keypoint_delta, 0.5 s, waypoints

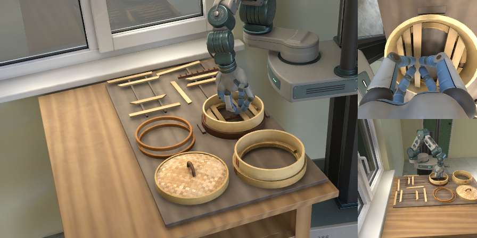R 124 974 1567, 20 98 6, -88 15 46, 18, tips 0 -18 156, 18 0 156, 0 19 155, -18 0 156. Base. Camera 1045, -4 54 84, 100 8 0

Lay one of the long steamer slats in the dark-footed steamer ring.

R500508500487503506514498492t500501499i497500499m500497498r503500498 B500500500
